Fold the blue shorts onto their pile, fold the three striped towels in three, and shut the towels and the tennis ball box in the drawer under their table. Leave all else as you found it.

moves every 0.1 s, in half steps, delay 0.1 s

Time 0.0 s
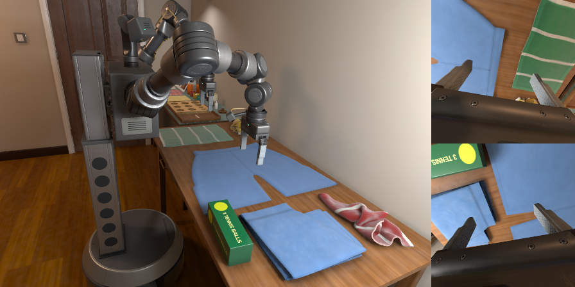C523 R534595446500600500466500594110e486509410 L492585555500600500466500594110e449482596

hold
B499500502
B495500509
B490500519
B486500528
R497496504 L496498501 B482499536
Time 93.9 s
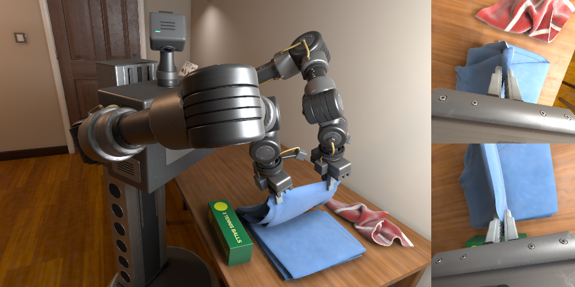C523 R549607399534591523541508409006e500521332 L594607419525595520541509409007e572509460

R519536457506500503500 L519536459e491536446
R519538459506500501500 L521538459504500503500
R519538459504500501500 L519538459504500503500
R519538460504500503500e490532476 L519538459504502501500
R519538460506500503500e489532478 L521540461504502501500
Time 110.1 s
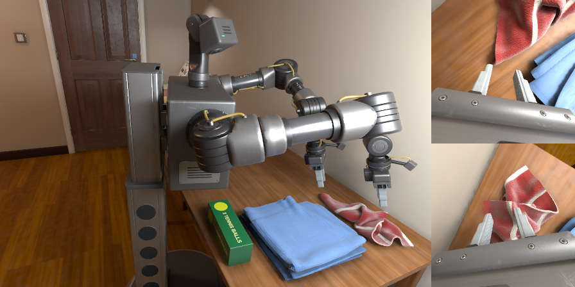C523 R649624428531594485457500410041e593538394 L608626457531594484453500412041e573534522

hold
hold
R509508510500504500497 L504506503500508500500
R519518519500508500500 L509512506502518502503
R528532527500512500500 L515522510502526502500
R530540527500516498492 L516532511501530504506
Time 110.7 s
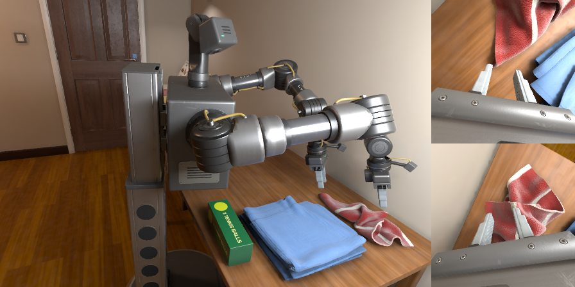C523 R653627431529594484453500412038e593542401 L610628458528594481443500418044e574536524

R525546522500516498500 L513538506501532504500
R516548515500514498500 L508542503502530502500
R509552506 L506548501502520500500
R504552503 L504552499500510500500
R502546498 L502546498500504500500
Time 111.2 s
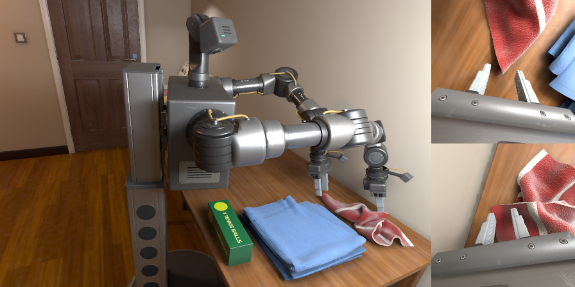C523 R657639435529594481444500417030e592553411 L613639459521595478427500432047e575543525

R502534500 L500536498500502500500
R500520500 L500520498500502500500
hold
hold
R500510500 L502504500
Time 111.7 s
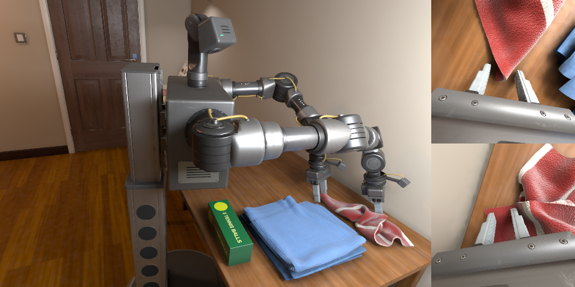C523 R657643434529594480444500417030e592558414 L613645459521595477426500433047e576549524

R500504500
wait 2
R500506500
hold
R500504500
R502492502500494500500
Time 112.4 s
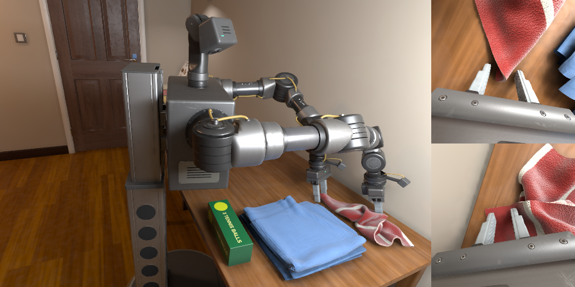C523 R657643435529594480445500417030e592558413 L613645459521595477426500433047e576549524

R504482503498486498500
R504480503499476494500
R504484503499470492500
R506492503499468492500
R506496503499468494500
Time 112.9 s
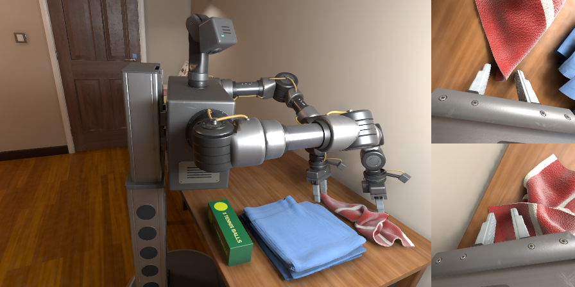C523 R658639435537592485461501408030e594551404 L613645459521595477426500433047e576549524

R506498503499468494500e507490459
R506498503499468492500
R504500503499468492500
R504500503499468494500
R504500503499466494500
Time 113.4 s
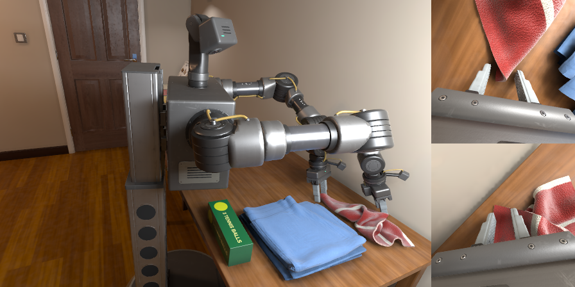C523 R659638436545589495487501401030e595549396 L613645459520595477426500433047e576549524

R504500503499468494503
R504500501499474494500
R504500503501482496500e502506474
R502500500500490498500
hold
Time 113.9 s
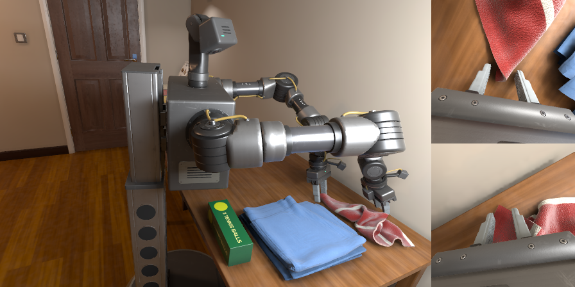C523 R659638437550587507514500401033e595548387 L613645459521595477426500433047e576548524

hold
hold
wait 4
R504502501
hold
hold
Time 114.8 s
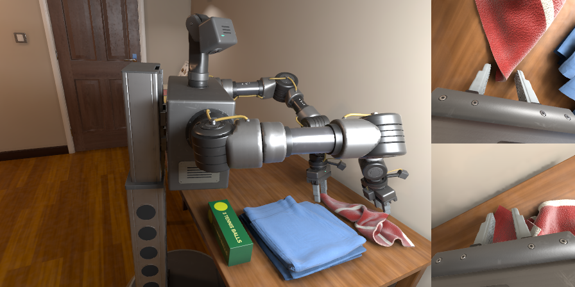C523 R660638437550586507514500401033e595548387 L613645459521595477426500433047e576548524

hold
R502510500500498500500
R502518502500494500500
R504522503500492500500
R504520503500492500500
R504522503500492500500
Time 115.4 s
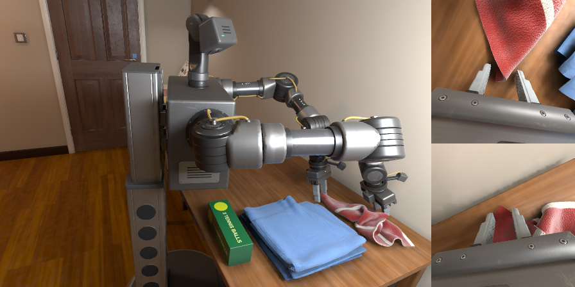C523 R660642437549586509519500402033e595550387 L613645459521595477426500433047e576548524

R502520502500492500500e501520492
R502514500500494500497e501516492
R500510500500498500496e501510496
R500510500500500502509
R500510500
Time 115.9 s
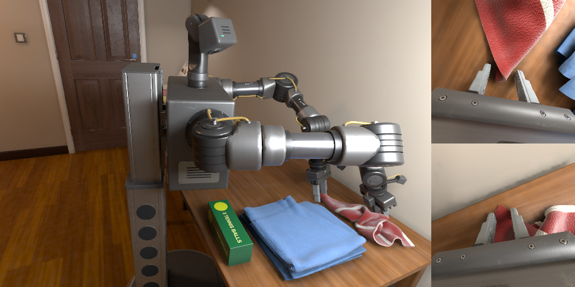C523 R661644437550586512523500403029e596553385 L613645459521595477426500433047e576549524

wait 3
R500508500
R500506500
hold
hold
R500506500500500500496 L502504500500500500493
hold
R500506500500500502496
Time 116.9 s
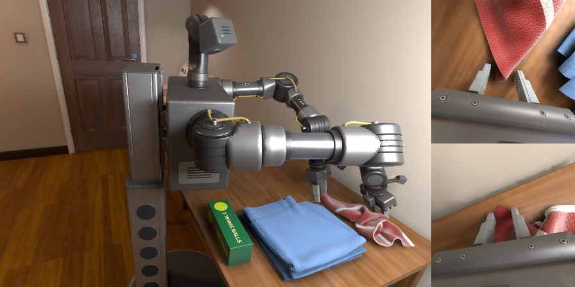C523 R661644437549586512523500403032e596553385 L613645459521595477425500433040e576549524

hold
hold
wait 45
R500506500500500500495 L502504500500498500493
hold
R500506500500500502495 L502502500500500500500
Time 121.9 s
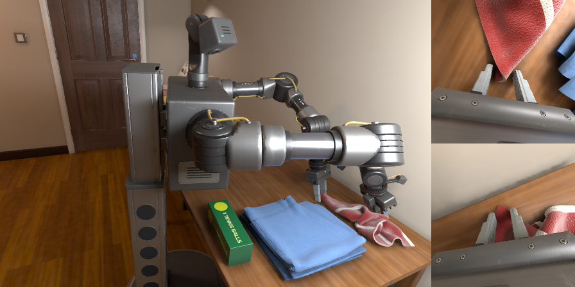C523 R661644437549586512523500403023e596553385 L613645459521595477426500433034e576549524

hold
R500506500500500500495 L502502500500500500493
hold
hold
hold
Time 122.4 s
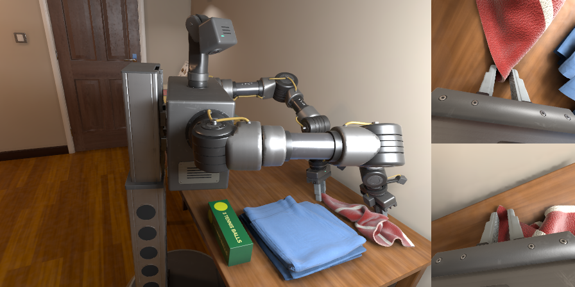C523 R661644437549586512523500403018e596553385 L613645459521595477426500433026e576549524

R500506500500500502495 L502502500500500500493
hold
L502502500
hold
R500506500500502502496 L502502500500500500493
hold
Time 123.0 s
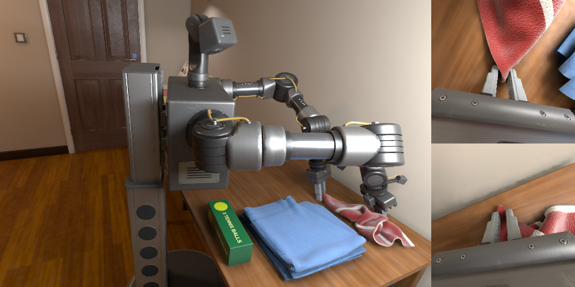C523 R661644437549586512523500403009e596553385 L613645459521595477426500433014e576549524

R500506500500500500500
hold
R500506500500500500497 L502502500500498500495
hold
L502502500500500500500
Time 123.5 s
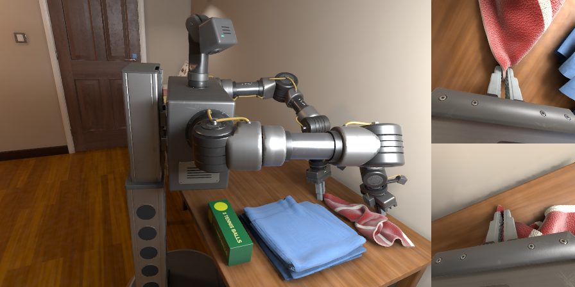C523 R661644437549586512523500403005e596553385 L613645459521595477426500433008e576549524

hold
hold
R500506500500500502490
hold
hold
hold
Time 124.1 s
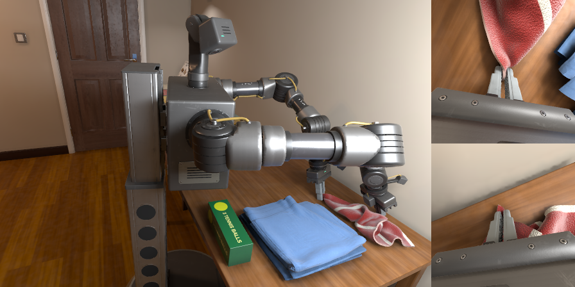C523 R661644437549586512523501403004e596553385 L613645459521595477426500433008e576549524

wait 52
R498490500 L500486500
R496472499 L498466502
R492452499498502500500 L495446503500500500495
R488438498500506500500 L493434507e490448511
R484430497502512502500 L492428511502504500500e486438510
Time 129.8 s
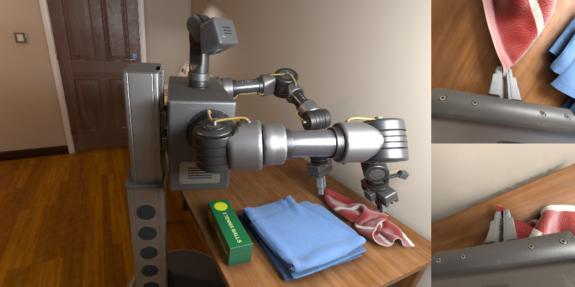C523 R660637437549586511522500402004e595550384 L612637459521595477426500433003e575544525

R483432495501520504500 L490430515504510501500
R478434496501524504500 L489434520506512501500
R476432498501524504500 L488434526506512501500
R474432496501524504500 L485434528506512501500
R470434495503526505500 L485434528506514499500
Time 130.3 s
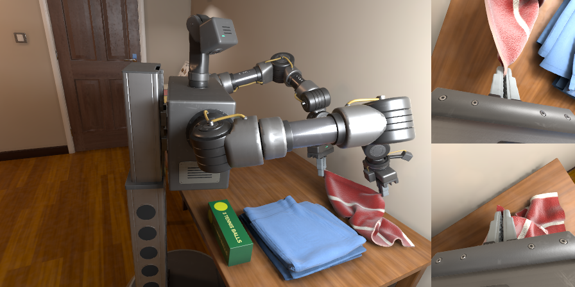C523 R653617436548588503501503400004e593535384 L609617466518596480420503441003e570526531

R470436497503526505500 L486436526506514499500
R472434495503524505500e486452514 L488434526508512501500
R472434497503524505500 L490434525508512501500
R470436497505526505500e480448511 L492436525508512499500
R470436499507526505500e474438512 L492436525509512497500
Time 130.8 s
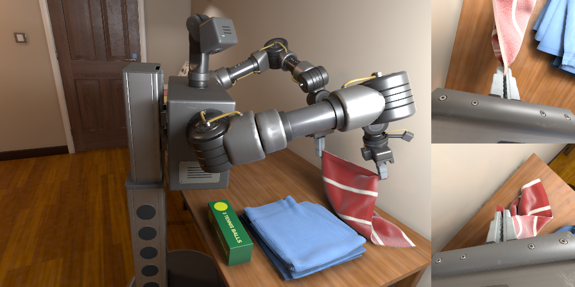C523 R646599435544590497478507403004e589523386 L606599473517597484413507450003e563513534

R470436499507526505500e467430515 L490436525509512497500
R468436499507526505500e461430514 L490436525509514497500
R465436500508526503500e462438512 L492434525509514497500
R467434501508524503500e462442512 L492434523509512497500
R467434501507524505500e464446510 L492436523509512497500
